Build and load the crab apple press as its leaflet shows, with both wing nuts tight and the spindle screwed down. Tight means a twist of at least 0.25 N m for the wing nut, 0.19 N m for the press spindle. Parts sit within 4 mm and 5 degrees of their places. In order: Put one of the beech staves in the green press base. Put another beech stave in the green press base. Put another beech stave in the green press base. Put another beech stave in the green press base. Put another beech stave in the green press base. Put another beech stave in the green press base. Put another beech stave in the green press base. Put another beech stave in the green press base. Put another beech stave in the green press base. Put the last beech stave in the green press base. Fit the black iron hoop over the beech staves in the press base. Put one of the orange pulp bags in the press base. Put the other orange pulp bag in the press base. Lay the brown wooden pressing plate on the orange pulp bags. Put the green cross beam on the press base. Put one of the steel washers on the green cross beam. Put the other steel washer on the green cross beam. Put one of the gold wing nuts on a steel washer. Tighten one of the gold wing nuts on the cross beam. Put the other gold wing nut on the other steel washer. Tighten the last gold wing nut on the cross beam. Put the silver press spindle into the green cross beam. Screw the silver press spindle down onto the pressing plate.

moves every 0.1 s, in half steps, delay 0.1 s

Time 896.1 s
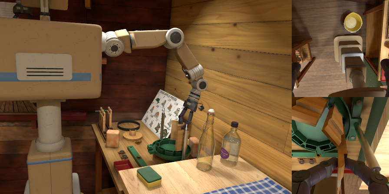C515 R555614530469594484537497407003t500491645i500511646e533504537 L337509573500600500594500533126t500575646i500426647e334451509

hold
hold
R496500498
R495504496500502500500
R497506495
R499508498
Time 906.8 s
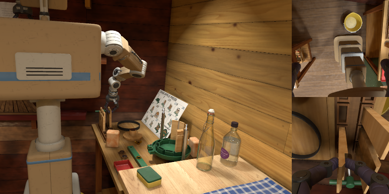C515 R448634635488594532407500464004t500491645i500512646e494548577 L337509573500600500594500533126t500575646i500426647e334450509

R510430483500506500500
R522422465498514501500
R543440436498526501500
R562468411500536500500e564476466
R569482399500542500500
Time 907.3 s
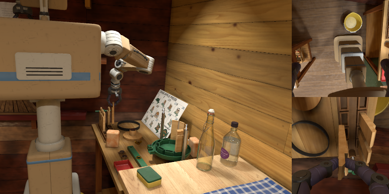C515 R457619623493594534402500481004t500491645i500512646e507541572 L337509573500600500594500533126t500575646i500426647e334451509

R569486399498544501500
R568486402498542501500
R570486400498542501500
R570486398498542501500
R570486398498542501500
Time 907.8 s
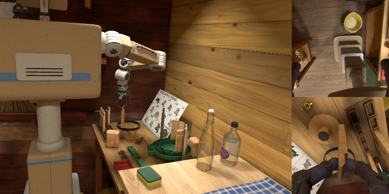C515 R476615597505594535402498520004t500491645i500512646e521532560 L337509573500600500594500533126t500575646i500426647e334451509

R571484399497544499500
R572484401497544499500
R577486408498544501500
R584486415498546501500
R595484427498548501500
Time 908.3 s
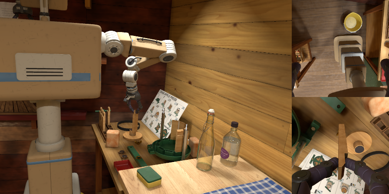C515 R498612571518594529419498559004t500491645i500512646e530515547 L337509573500600500594500533126t500575646i500426647e334451509

R601482442500548500500e513396438
R612482461500548500500
R613484477501546502500
R614488492501544502500
R603492501501538502500
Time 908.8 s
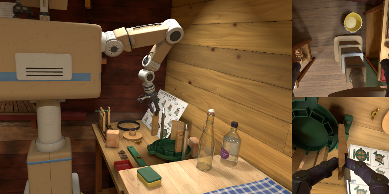C515 R527609563529594519451497587004t500491645i500512646e531493534 L337509573500600500594500533126t500575646i500426647e334451509

R568510504500524500500
R536524502500512500500
R512518499500506500500
R502504496
R498498497
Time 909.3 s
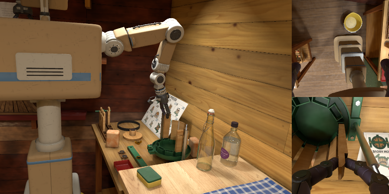C515 R538613564530594515463497593004t500491645i500512646e532495534 L337509573500600500594500533126t500575646i500426647e334451509

hold
hold
hold
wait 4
R498498497
R501500497
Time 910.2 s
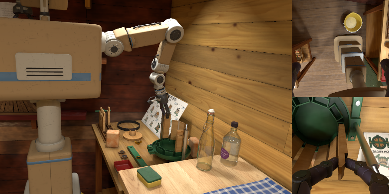C515 R537613564530594515463497593004t500491645i500512646e532495535 L337509573500600500594500533126t500575646i500426647e334451509

R502504496
R499506496
R499508496502502499500
R498508497
R498508497501500497500
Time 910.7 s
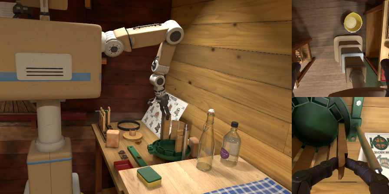C515 R538616563531594515464497593004t500491645i500512646e532497536 L337509573500600500594500533126t500575646i500426647e334451509

R497508495
R497508495
R498506497502500499500
R496508498
R496508498
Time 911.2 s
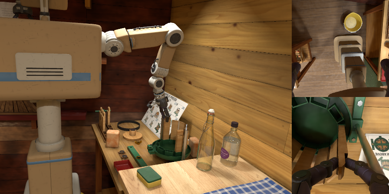C515 R537619563532593516463497593004t500491645i500512646e532500537 L337509573500600500594500533126t500575646i500426647e334451509

R498508497
R499508496501500497500
R498508497
R499508498
R499504498
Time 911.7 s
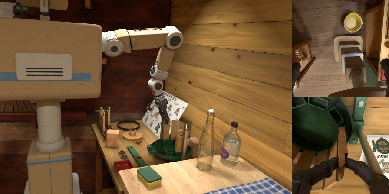C515 R537622563533593516463497593003t500491645i500512646e532503539 L337509573500600500594500533126t500575646i500426647e334451509

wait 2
Rt500516492i500474486
Rt500507497i500488495
Rt500499500i500501500
Rt500497500i500503500
Rt500496500i500504500
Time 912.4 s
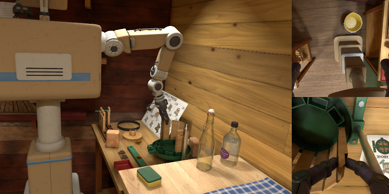C515 R537622563533593516463497593008t500489645i500514646e532503539 L337509573500600500594500533126t500575646i500426647e334451509

Rt500491500i500507500
Rt500491500
Rt500494500i500503500
hold
hold
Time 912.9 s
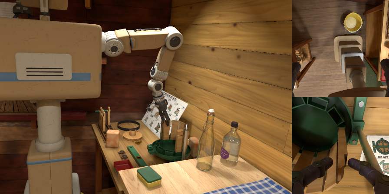C515 R537622563533593516463497593024t500480645i500520646e532503539 L337509573500600500594500533126t500575646i500426647e334451509

hold
Rt500500501
R498496497
R498482497
R498462497
R486442500499494503500
R468432503498488504500
R438452509496476505500
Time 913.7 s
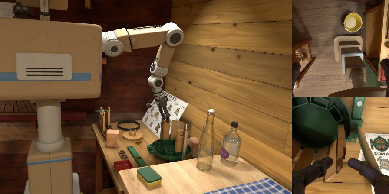C515 R535613563531594517461497592024t500480646i500520646e531495535 L337509573500600500594500533126t500575646i500426647e334451509

R407486516496464508500
R393508525494456509500
R390512530493454507500
R391510536493454507500
R395510541493456507500
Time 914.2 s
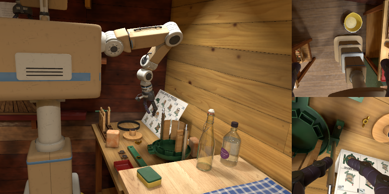C515 R510612570518596521431498572024t500480646i500520646e532505542 L337509573500600500594500533126t500575646i500426647e334451510

R396510550492454506500
R400510555491454504500
R405510559491456504500
R406512565490456502500e447582571
R410512567491456501500e434558577
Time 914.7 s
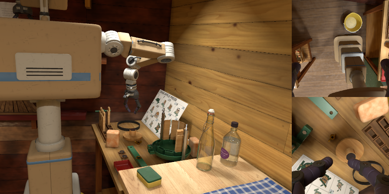C515 R482615586504598517407498537023t500480646i500520646e523529558 L337509573500600500594500533126t500575646i500426647e334451509

R411510569491456501500e428532579
R410508570490456500500e421514582
R411508569492458498500e412496580
R410510570492456498500e399484580
R410508570492456498500e394476571
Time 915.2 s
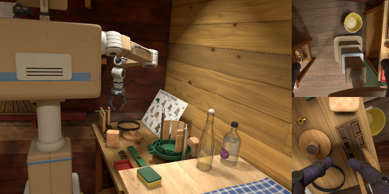C515 R458619605499600507400499497023t500480646i500520646e500532580 L337509573500600500594500533126t500575646i500426647e334451509

R416510568492460498500e389480558
R426512561493464497500
R446520542498474497500
R471528518500486500500
R492522503
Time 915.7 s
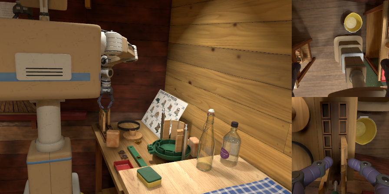C515 R439624620500600500406500465023t500480646i500520646e476531590 L336509573500600500594500533126t500575646i500426647e334451509

R499508498502498499500
R498500497502500499500
R498498497
hold
hold
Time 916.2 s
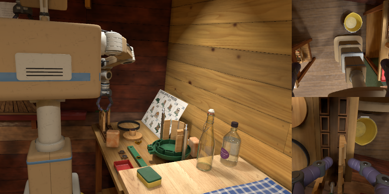C515 R439627621500600500407500464023t500480646i500520646e475532590 L337509573500600500594500533126t500575646i500426647e334451509

R499496496
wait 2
R499496496
hold
R499496496
hold
R499496496
R499502496
R498516494
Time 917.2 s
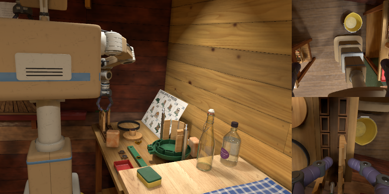C515 R439627621499600500407500464023t500480646i500520646e475532589 L337509573500600500594500533126t500575646i500426647e334451509

R497528492
R497534495
R499528496502498499500
R499514496
hold
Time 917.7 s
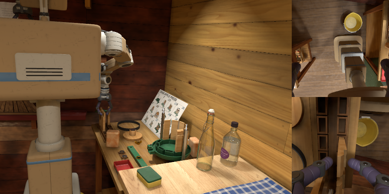C515 R438635620500600500407500464023t500480646i500520646e472537589 L337509573500600500594500533126t500575646i500426647e334451509

hold
Rt500504500i500497501
Rt500506500i500496501
Rt500506500i500495500
Rt500506500i500494500
Rt500506500i500494500
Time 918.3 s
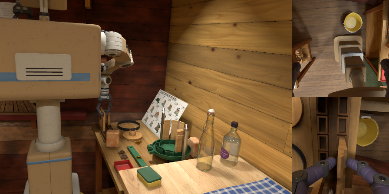C515 R438635620500600501407500464011t500487646i500515647e472537589 L337509573500600500594500533126t500575646i500426647e334451509

Rt500506500i500494500
Rt500503499i500496499
Rt500510495i500484493
Rt500517490i500474485
Rt500521488i500469481
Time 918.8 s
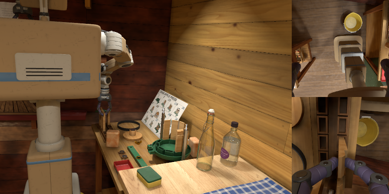C515 R439635620500600501407500464004t500491646i500511646e472537589 L337509573500600500594500533126t500575646i500426647e334451509

Rt500520489
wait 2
R498476497
R502454496
R514430488500498500500
R528422478498494501500
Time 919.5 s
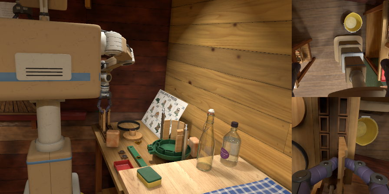C515 R440627620500600501407500463003t500491645i500511646e477532589 L337509573500600500594500533126t500575646i500426647e334451509

R558438460498486501500
R584462442497480499500
R600476433497478499500
R600480433498478501500e600478448
R597480433498476501500e593476441
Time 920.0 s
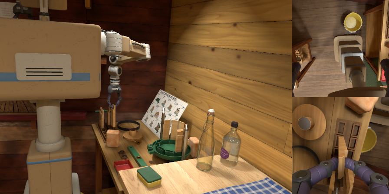C515 R461617606499600501414499448003t500491645i500511646e503525580 L337509573500600500594500533126t500575646i500426647e334451509

R597478433497476499500e585472436
R595480434497478499500
R597480433498478501500
R597478430498478501500
R594478428498478501500
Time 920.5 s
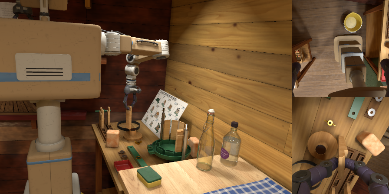C515 R488612589498600500428498431003t500491645i500511646e525518557 L337509573500600500594500533126t500575646i500426647e334451509

R588480424499476498500
R585480422499476498500
R584478417498476501500
R582478414498478501500
R575480411500478500500
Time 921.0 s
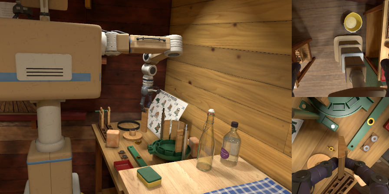C515 R511607568498600499444498417003t500491645i500511646e535511527 L337509573500600500594500533126t500575646i500426647e334451509

R573478408500476500500e498478392
R570478408497476499500
R570480405497478499500
R569482403498478501500
R569486406500478500500e473478419
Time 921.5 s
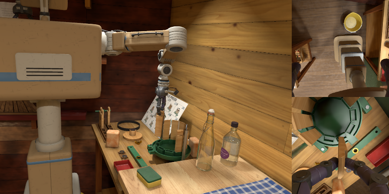C515 R531602543497600497463497407003t500491645i500511646e532503499 L337509573500600500594500533126t500575646i500426647e334451510

R558512418499480498500
R545540435499484498500
R529548461499490498500
R512540482
R501522494500498500500
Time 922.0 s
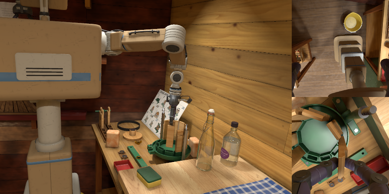C515 R542611529498600497474496403003t500491645i500511646e530506492 L337509573500600500594500533126t500575646i500426647e334451510

R498506497
hold
hold
hold
hold
hold
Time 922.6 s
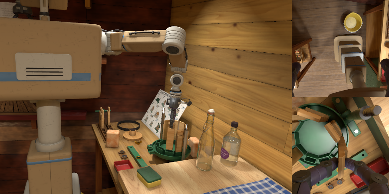C515 R542612529498600497474496403003t500491645i500511646e530506492 L337509573500600500594500533126t500575646i500426647e334451510

hold
R497498499
hold
hold
R499496498
hold
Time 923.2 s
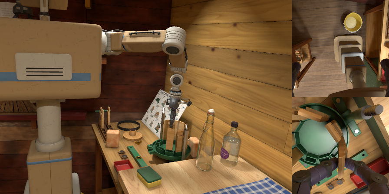C515 R542612529498600497474496403003t500491645i500511646e530506492 L337509573500600500594500533126t500575646i500426647e334451510

hold
R499500498
R499502498
R500502500
R502502499
R501504497
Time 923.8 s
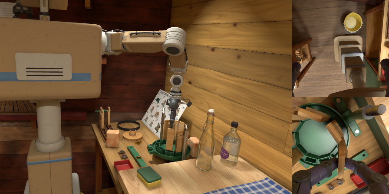C515 R542613529498600497474496403003t500491645i500511646e530507493 L337509573500600500594500533126t500575646i500426647e334451510

R499508498
R499508498
R499508498502500499500
R498508497e499514496
R497508495502500499500
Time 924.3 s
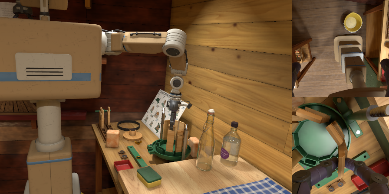C515 R542616530498600497475497403003t500491645i500511646e531510493 L337509573500600500594500533126t500575646i500426647e334451510

R497508495
R497508495502500499500
R498508497
R498508497502500499500
R499508498
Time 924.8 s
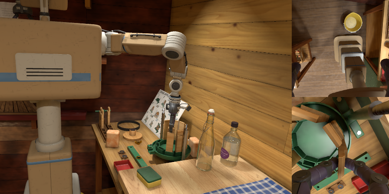C515 R542619529499600498474498403003t500491645i500511646e531512493 L337509573500600500594500533126t500575646i500426647e334451510

R499508496
R498506497
R499504498
hold
hold
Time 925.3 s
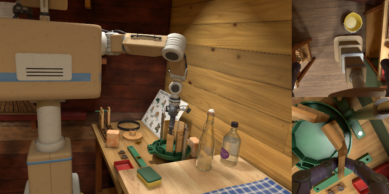C515 R542622529499600498475498403003t500491645i500511646e531513493 L337509573500600500594500533126t500575646i500426647e334451510

hold
R498498497t500510495i500483492
Rt500501500i500499500
Rt500498500i500502500
Rt500496500i500504500
Rt500490500i500508500
Rt500490500i500508500
Rt500494500i500504500
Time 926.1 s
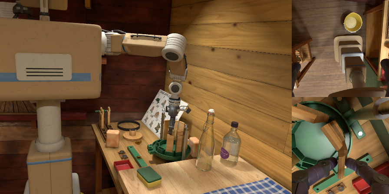C515 R542622529499600498475498403018t500483646i500518647e531513493 L337509573500600500594500533126t500575646i500426647e334451510

hold
hold
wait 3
R499486498
R499468498
R491448504500502500500
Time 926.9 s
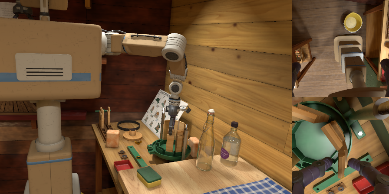C515 R542620529499600498474498403024t500479646i500520647e530511492 L337509573500600500594500533126t500575646i500426647e334451510

R480432516501504502500e496464498
R462446541502510506500e504482512
R442476567501516509500e516510533
R428500586502520510500
R426508590505520511500
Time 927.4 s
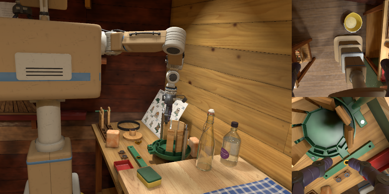C515 R532609540495600500466498406024t500479646i500520647e532509499 L336509573500600500594500533126t500575646i500426647e334451510

R426508586505520511500
R423508585507520510500e513528571
R423506585507520510500e510530574
R426506583507520510500e504528580
R426506586507520510500e500518588
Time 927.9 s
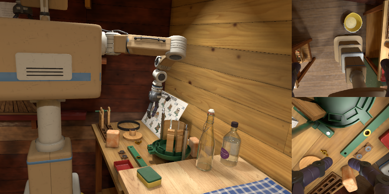C515 R512612565486599507449499414024t500479646i500520647e536516518 L337509573500600500594500533126t500575646i500426647e334451509

R427508587507520510500e494512589
R426508586508522509500e486512592
R424506587508522509500
R424506584508520509500
R426506583509520506500
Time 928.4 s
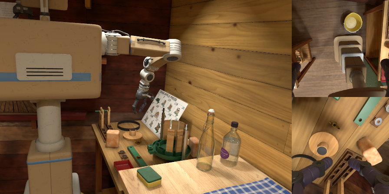C515 R492615590481597515433499425024t500479646i500520647e532518544 L337509573500600500594500533126t500575646i500426647e334451509

R426506586509520506500
R426508586510520508500
R424508584510520508500
R424506584510522508500
R426506583511522505500
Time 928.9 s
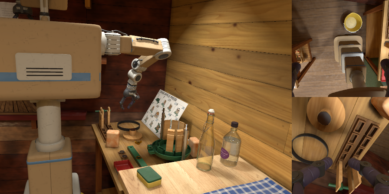C515 R471618614479594526421499439024t500479646i500520647e518519567 L337509573500600500594500533126t500575646i500426647e334451509

R424506584511520505500
R424506584511520505500
R426508583511520505500
R429508581512520504500
R435510574511518502500
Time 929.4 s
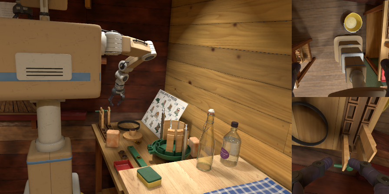C515 R451621638480590538410499456024t500479646i500520647e497526583 L337509573500600500594500533126t500575646i500426647e334451509

R449516557508514502500e424524531
R472526529506508501500
R489522512
R498512501503502501500
R501502497
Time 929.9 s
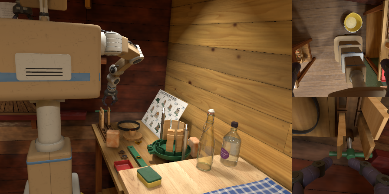C515 R442627649483588544407500464024t500479646i500520647e486531587 L337509573500600500594500533126t500575646i500426647e334451509

hold
hold
hold
R502510496
R504524495
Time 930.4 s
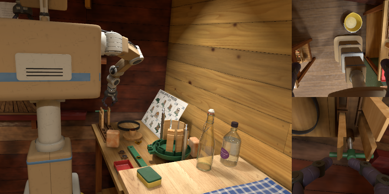C515 R442628649483588545407500464024t500479646i500520647e486532587 L337509573500600500594500533126t500575646i500426647e334451509

R501532494
R501528497
R499516496
R499502496
hold
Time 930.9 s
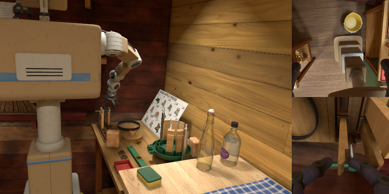C515 R442635649483588545407500464024t500479646i500520647e483536586 L337509573500600500594500533126t500575646i500426647e334451509

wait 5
Rt500505500i500495500
hold
Rt500505500i500495500
Rt500505500i500495500
Rt500505500i500495500
